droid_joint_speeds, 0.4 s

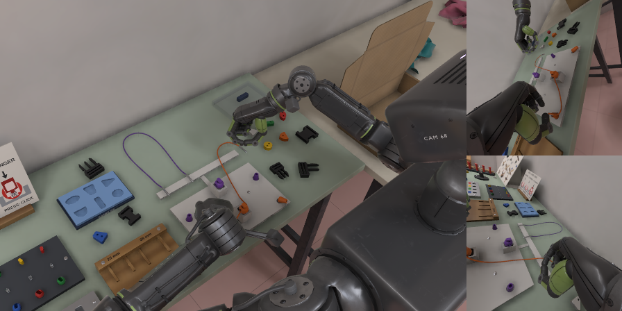R joints 37 29 -27 93 68 -76 -6, 510 -110 66, -17 29 -94, 74 67 7, 0, tips 18 40 106, 20 51 108, 7 44 68, -10 41 60, -22 40 54. L joints 53 52 -78 140 30 -71 44, 349 102 54, 12 7 -99, -74 67 -5, 6, tips 18 -32 106, 18 -62 108, 6 -43 74, -10 -40 66, -22 -39 59. Torso joints 392. Base. Camera -49 461 901, 48 -47 -74, -63 -77 8

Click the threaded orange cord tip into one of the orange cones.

[0.34, -0.05, -0.15, -0.52, 0.09, -0.08, -0.88, 1.00, 0.000, 0.000, 0.000, 0.000, 0.000, 0.000, 0.000, 0.000, 0.000, 0.000, 0.000, 0.000, 0.000, 0.000, 0.000, 0.01, 0.01, 0.01, 0.01, 0.01, 0.00, 0.00, 0.93, 0.000, 0.000, 0.000, 0.000, 0.000, 0.000, 0.000, 0.000, 0.000, 0.000, 0.000, 0.000, 0.000, 0.000, 0.000, 0.000, 0.000, 0.000, 0.000]
